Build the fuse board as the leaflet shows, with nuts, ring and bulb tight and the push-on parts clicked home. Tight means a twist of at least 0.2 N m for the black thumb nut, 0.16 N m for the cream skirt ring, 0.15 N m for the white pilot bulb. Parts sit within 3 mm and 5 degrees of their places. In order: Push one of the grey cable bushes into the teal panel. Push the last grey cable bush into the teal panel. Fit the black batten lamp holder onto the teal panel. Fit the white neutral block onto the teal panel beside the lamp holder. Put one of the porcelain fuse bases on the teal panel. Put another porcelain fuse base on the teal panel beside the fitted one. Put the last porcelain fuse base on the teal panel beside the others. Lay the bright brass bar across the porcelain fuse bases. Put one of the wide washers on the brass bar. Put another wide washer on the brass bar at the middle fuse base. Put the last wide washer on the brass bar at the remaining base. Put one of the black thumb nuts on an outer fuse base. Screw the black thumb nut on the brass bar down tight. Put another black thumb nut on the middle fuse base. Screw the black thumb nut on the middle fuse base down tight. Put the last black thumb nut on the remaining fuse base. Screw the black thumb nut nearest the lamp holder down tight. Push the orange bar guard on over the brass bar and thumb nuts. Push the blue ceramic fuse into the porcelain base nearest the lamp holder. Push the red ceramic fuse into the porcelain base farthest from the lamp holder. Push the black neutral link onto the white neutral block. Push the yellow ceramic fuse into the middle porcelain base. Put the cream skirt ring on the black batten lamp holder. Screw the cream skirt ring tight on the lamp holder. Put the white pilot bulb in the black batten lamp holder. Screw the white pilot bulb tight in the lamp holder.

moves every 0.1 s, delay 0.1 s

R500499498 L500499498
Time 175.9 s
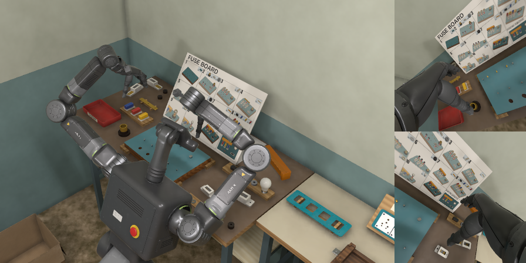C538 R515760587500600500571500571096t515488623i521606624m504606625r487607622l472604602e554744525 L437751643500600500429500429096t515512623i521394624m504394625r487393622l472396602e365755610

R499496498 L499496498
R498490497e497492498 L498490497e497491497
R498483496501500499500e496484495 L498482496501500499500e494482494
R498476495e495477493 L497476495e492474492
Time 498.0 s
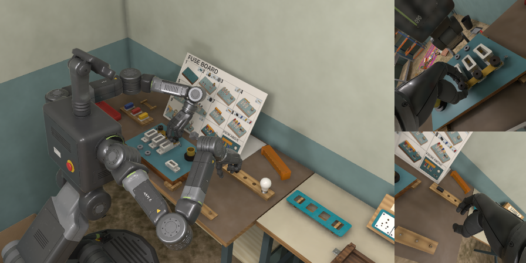C538 R531777542500600500575500566031t515524624i523569625m506570625r490540566l478539560e485758459 L481801624500600500580500560023t517472624i525435626m507434626r490458556l478458551e431748657

L499499500t499504500i499495499l500501502
L499498500500496500500t499503500i499496500r500501506l501502505
L499497500500482500500t499501500r500501504l501501503e492499511
L498496500500466500500t499500500i500500501m499499501l501502505
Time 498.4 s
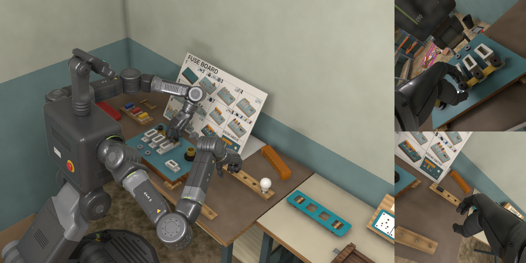C538 R531777542500600500575500566031t515524624i523569625m506570625r490540566l478539560e486758459 L482801624500600500577500564032t516476624i524429625m507430625r490459560l478460555e431748657

L498496501500452500500t499500500i500501500m499500501r500500502e469501533
L498497501499444500500m500501500r500500502e460500538
L498498501499441499500r500500502l500500502
L498499500499441499500r500500502e455494533
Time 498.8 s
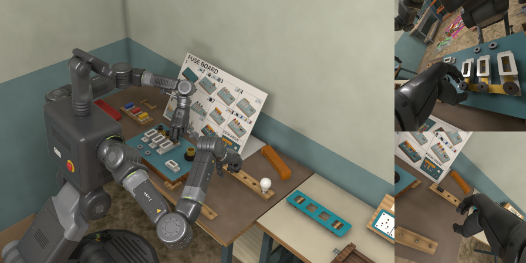C538 R531777542500600500575500566031t515524624i523569625m506570625r490540566l478539560e486758459 L481800624500600501519499598031t515476624i524430625m506430625r490459563l479461558e420748669

L498498500499443499500r500500502
L498498500499447499500r500500502e468473518
L499499499499454499500
L499498499499462499500e486466504
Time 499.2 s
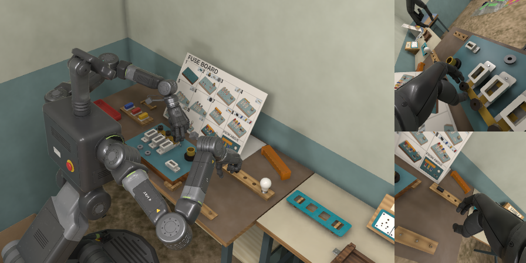C538 R531777542500600500575500566031t515524624i523569625m506570625r490540566l478539560e485758459 L481800624500600501445499583031t515476624i524430625m507430625r490460566l478461560e403743680

L498499499499467499500
L498499500499468500500
L498499500500468500500e501483496
L499499499500468500500e501506501
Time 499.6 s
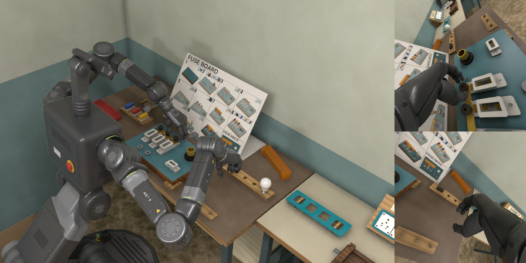C538 R531777542500600500575500566031t515524624i523569625m506570625r490540566l478539560e485759459 L481800624500600500416500553031t515476624i524430625m507430625r490460566l478461560e400729681

L499499500500467500500e504527503
L500499501500464500500
L500499501500458500500
L500499500500452500500
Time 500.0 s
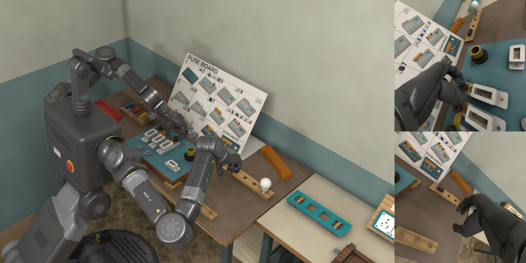C538 R530777542500600500575500566031t515524624i523569625m506570625r490540566l478539560e485759459 L481800624500600500400500502031t515476624i524430625m507430625r490460566l478461560e401735681

L500499499500445500500
L500499499501442500500
L500501500501440500500e547506463
L499503500501441501500e542502462
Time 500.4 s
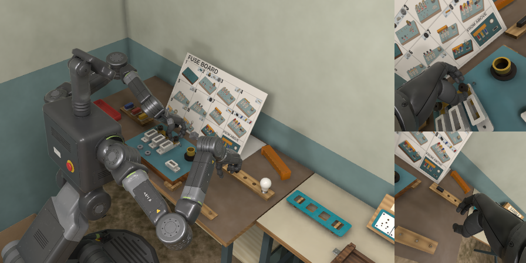C538 R531777542500600500575500566031t515524624i523569625m506570625r490540566l478539560e485759459 L481800624500600499427500431031t515476624i524430625m507430625r490460566l478461560e415738673

L498503500500446501500e536487461
L498501500501455501500t500497500i500502500m500502500
L499498501501472501500t500495500i500505500m500505500
L499499500500491501500t500495500
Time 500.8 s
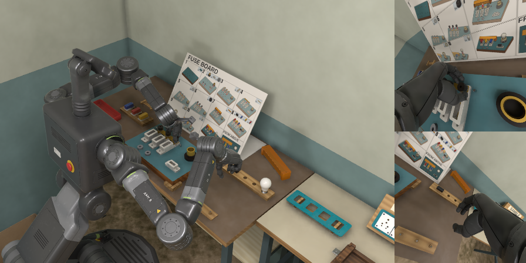C538 R531777542500600500575500566031t515524624i523569625m506570625r490540566l478539560e486758459 L481801624501600500489500401028t515475624i524431625m507431625r490460566l478461560e429736659

L499500501500513500500t500495500i500505500m500505500e496485502
L498500501500532500500t500496500i500505500m500505500e487478511
L498498501500546500500t499501500i500505500m500499500
L498499501500555500500i500505500
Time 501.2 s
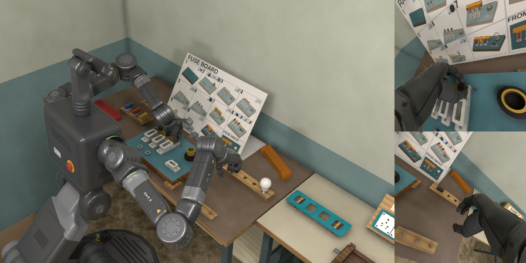C538 R531777542500600500575500566031t515524624i523569625m506570625r490540566l478539560e486758459 L481801624500600500465500406019t516471625i524438626m507436626r490460566l478461560e427732659

L498499501500560500500t499495499i500501500m500503499
L498499501500560500500t500487497i499503499m500507499r500500498l501500498
L498499501500559500500t500482495i498505497m499508497r500500497e458498529
L498499501500555499500i498507497r500500497l501500497
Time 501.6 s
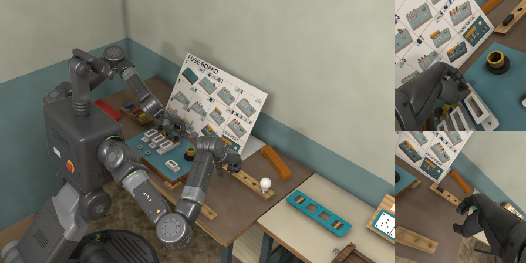C538 R530777542500600500575500566031t515524624i523569625m506570625r490540566l478539560e486759459 L481801624499600500407499462018t517471625i524439626m507437625r490460565l479461558e413730673

L499499502499548499500m500507497r500500497
L500499503499540499500r500500497l501500497
L500499503499536499500r500500497
L500498502500534499500r500500497l500500498
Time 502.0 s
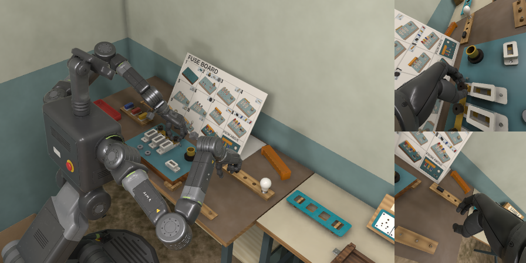C538 R530777542500600500575500566031t515524624i523569625m506570625r490540566l478539560e485758458 L481801623499600500403499525017t517470624i523438625m507437625r490460561l479461555e401729680

L501498502500533499500r500499497l500500498
L501498502499532499500e500528505
L501499502499532499500t498485496r500499498l500499498
L501499503499535500500
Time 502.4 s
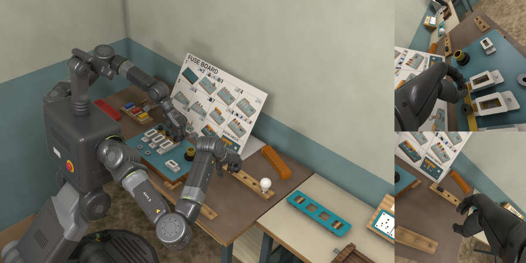C538 R530777542500600500575500566031t515524624i523569625m506570625r490540566l478539560e485758459 L481801624500600500425500566017t518470625i523438625m507437625r490459558l479461553e400733681

L502499502500541500500
L502499502500547500500r499499499l500499499
L502499502500553499500e535519479
L502499502499558499500
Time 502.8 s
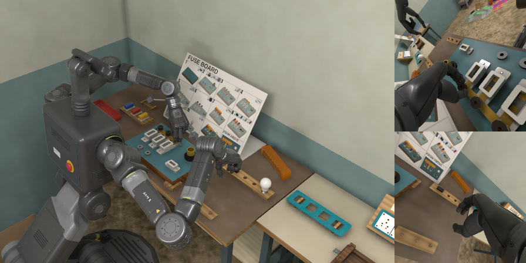C538 R530777542500600500575500566031t515524624i523569625m506570625r490540566l478539560e485759459 L481801624500600501475499597017t518469625i523438625m507437625r490458556l478459551e406746679

L502499501499560500500e548505463
L502499500500560500500
L502499500500555500500t496486495m499508497r500499499l500499500
L502499500500547500500t497489496i499507498m499507497e532495464
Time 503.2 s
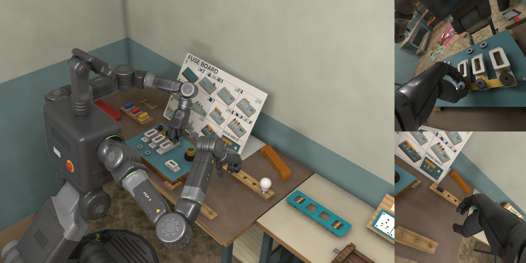C538 R531777542500600500575500566031t515524624i523569625m506570625r490540566l478539560e485759459 L481801624500600501555499584017t518469625i524437625m507436625r490458556l478459551e423749666

L501499499500530500500t499495499i500503499m500503499r500499500
L501499499500512500500t500501500i499500500m501500500r500501501l500501500
L501497499500489500500t500501500i500499500m500499500
L500496500500470500500t499502500i500499500m500499500
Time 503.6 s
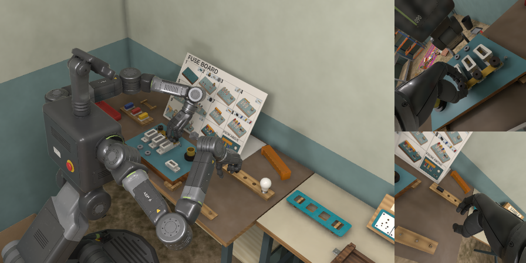C538 R531777542500600500575500566031t515524624i523569625m506570625r490540566l478539560e485758459 L481801624500600501579500561020t519470625i524436626m507435626r490458556l478459551e431748657

L499496501500455499500t499502500i500499500m500498500e472501532
L499497501499445499500t499505500i499497500m500496500e461500539
L499498501499441500500t499505500i499495499m500495499r500501504l501500501
L498498500499441500500t498504500m500497500l501501505e455495534
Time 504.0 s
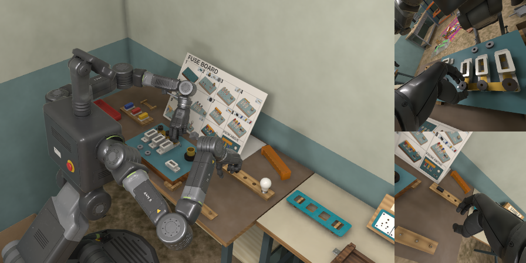C538 R531777542500600500575500566031t515524624i523569625m506570625r490540566l478539560e486758459 L482800624500600501525499597027t517474625i523432626m507432626r490458557l478459551e421748668

L498499499499443499500i500498500r500501507l501501504
L498498499499446499500i501500500m499501500e464477521
L499498499499452499500t499500500r500500504l501502503e474467513
L499498500499460499500i500501500r500500502
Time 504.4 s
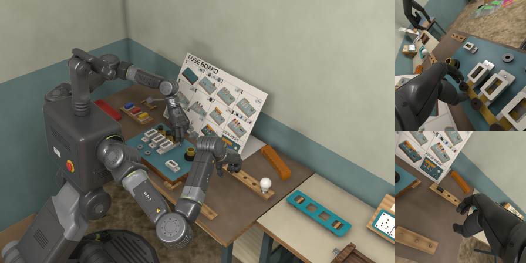C538 R531777542500600500575500566031t515524624i523569625m506570625r490540566l478539560e485758459 L481800624499600501449499586032t516476625i524430625m506430625r490460564l479460555e404744680

L498499500499466499500
L498499500500468500500r500500501l500500501
L498499500500468500500e500475495
L498500499500468500500l500499501e501497499
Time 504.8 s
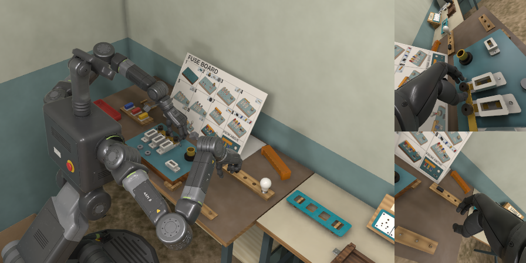C538 R531777542500600500575500566031t515524624i523569625m506570625r490540566l478539560e485759459 L481800624500600501414499552031t515476625i524430625m506430625r490460566l479462558e400730681

L499499499500468500500e501520504
L500499501500466500500l500499501e506526502
L500499501500459500500
L500499500500452500500
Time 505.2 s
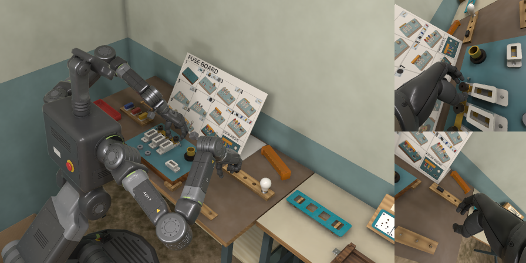C538 R531777542500600500575500566031t515524624i523569625m506570625r490540566l478539560e485758459 L481800624499600500400499507031t515476625i524430625m506430625r490460566l479461559e401734681

L500499499500447499500
L500499500500443500500e544500470
L500501500501440500500
L500503500501439501500
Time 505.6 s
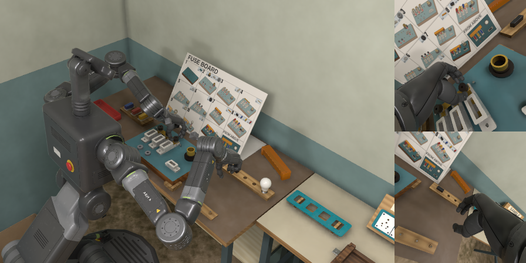C538 R531777542500600500575500566031t515524624i523569625m506570625r490540566l478539560e485758459 L481800624500600499423500436031t515476625i524430625m506430625r490460566l479461559e413737674

L498503499501444501500e538502463
L498501500500451501500t500499500e530490466
L498499500501467501500t500495500i500505500m500505500
L499499500500485501500
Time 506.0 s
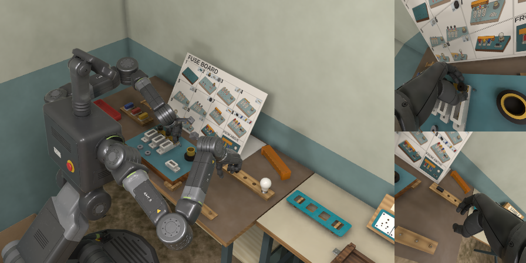C538 R531777542500600500575500566031t515524624i523569625m506570625r490540566l478539560e486758459 L481801624501600500486500401030t515475625i524431625m506431625r490460566l479461559e428737660

Lt500495500i500505500m500505500
Lt500495500i500505500m500505500
Lt500500499i500505500m501500500
Li500505500m500499500
Lt500494498i500502499m500503498
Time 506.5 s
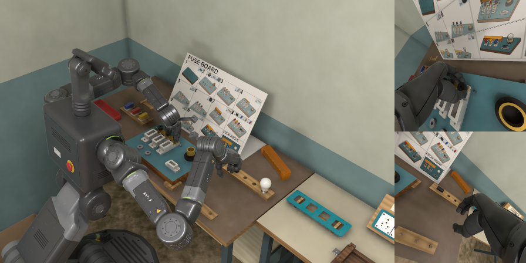C538 R531777542500600500575500566031t515524624i523569625m506570625r490540566l478539560e486759459 L481801624500600500493500400020t515472625i524438626m506435626r490460566l479461559e430737657

L499499500500504500500t501487497i499504498m500506498r500500497l500500498e499493500
L499499500500518500500m500506498l501500497e494479503
L498499500500534500500r500500497
L498499501500548500500i499505499r500500497l501499497
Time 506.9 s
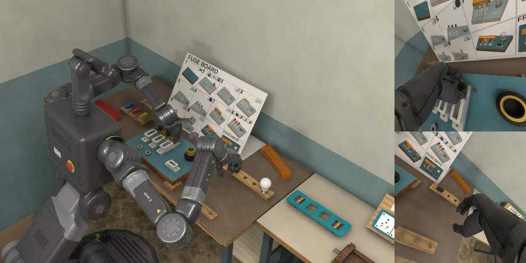C538 R531777542500600500575500566031t515524624i523569625m506570625r490540566l478539560e486759459 L481801624500600500477500403018t516470624i524438625m506436625r490460564l479461557e429733658

L499499502500557500500r500500497
L499499502500559499500t500488497i499506498m500506498r500500497l500500498
L499499502500559499500t499486496i499506498m500506498r500500497l500500498e457497533
L499499502500557499500t499484496i499506498m500506498l500500498
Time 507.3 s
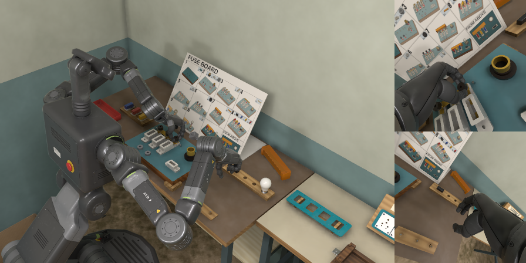C538 R530777542500600500575500566031t515524624i523569625m506570625r490540566l478539560e486759459 L481801624499600500421500439018t516470624i523438625m506437625r490460560l479460554e416730670

L499499502499554500500r500499497l500499498
L500499502499546500500t499485496e476497513
L500499502499539499500m499507498l500499499
L500499503499533499500m499507497r500499499l500499499
